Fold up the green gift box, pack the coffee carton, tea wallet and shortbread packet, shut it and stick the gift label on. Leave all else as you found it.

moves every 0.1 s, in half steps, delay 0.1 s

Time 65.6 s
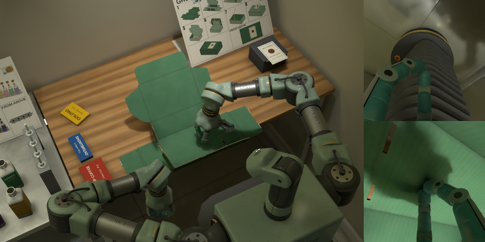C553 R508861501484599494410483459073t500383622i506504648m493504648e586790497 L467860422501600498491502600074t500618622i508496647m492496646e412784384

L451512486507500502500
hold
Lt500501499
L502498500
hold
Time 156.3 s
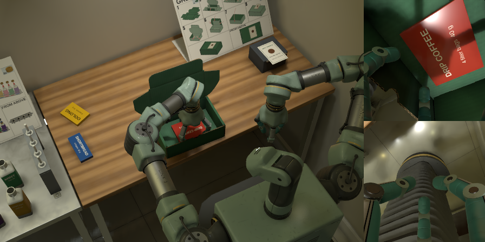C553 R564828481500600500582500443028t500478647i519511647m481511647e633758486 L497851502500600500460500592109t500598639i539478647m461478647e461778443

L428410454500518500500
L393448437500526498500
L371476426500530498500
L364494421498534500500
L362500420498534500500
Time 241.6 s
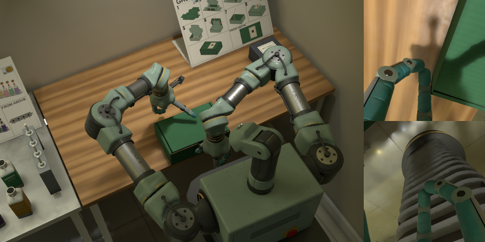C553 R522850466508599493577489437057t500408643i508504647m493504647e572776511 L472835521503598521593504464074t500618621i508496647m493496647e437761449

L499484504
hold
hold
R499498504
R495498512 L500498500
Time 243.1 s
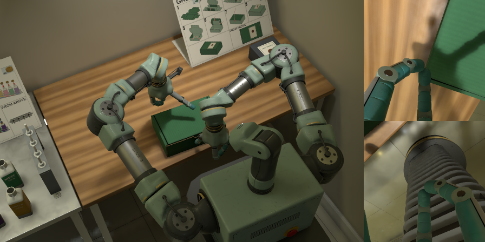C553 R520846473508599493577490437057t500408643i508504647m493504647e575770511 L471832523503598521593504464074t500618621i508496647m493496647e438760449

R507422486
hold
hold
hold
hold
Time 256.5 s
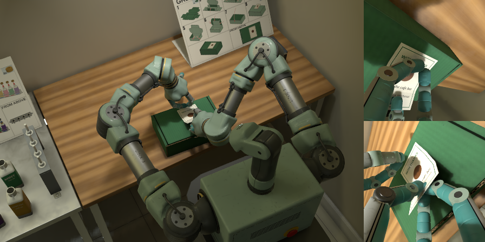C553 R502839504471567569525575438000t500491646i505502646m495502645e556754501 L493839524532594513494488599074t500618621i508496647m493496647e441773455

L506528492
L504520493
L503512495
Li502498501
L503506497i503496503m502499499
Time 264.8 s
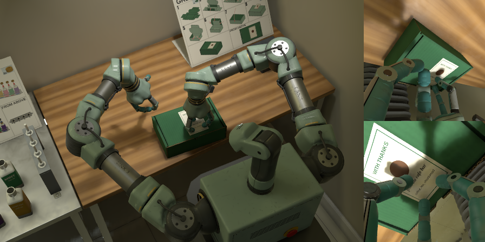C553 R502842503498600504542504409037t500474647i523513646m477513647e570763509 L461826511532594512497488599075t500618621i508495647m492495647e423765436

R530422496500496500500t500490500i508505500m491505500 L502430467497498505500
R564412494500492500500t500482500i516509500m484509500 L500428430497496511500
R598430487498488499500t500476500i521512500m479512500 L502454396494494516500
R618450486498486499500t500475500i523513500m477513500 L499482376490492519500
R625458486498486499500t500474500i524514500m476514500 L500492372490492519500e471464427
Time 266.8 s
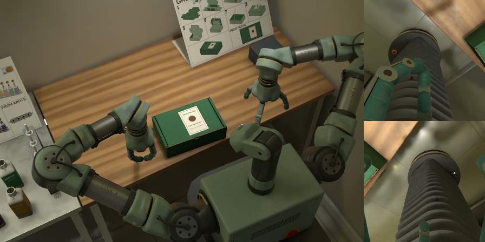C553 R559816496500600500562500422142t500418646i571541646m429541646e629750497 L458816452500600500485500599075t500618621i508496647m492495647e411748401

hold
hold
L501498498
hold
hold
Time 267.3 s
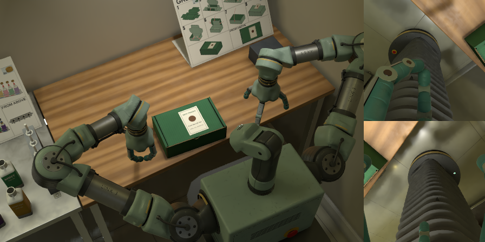C553 R559816497500600500562500422142t500418646i571541646m429541646e629750497 L458816452500600500485500599075t500618621i508496647m492495647e411748401

hold
hold
hold
hold
hold
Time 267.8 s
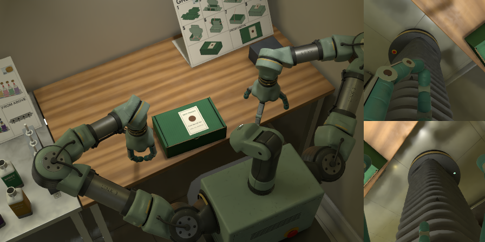C553 R559816497500600500562500422142t500418646i571541646m429541646e629750497 L458816452500600500485500599075t500618621i508496647m492495647e411748401

done
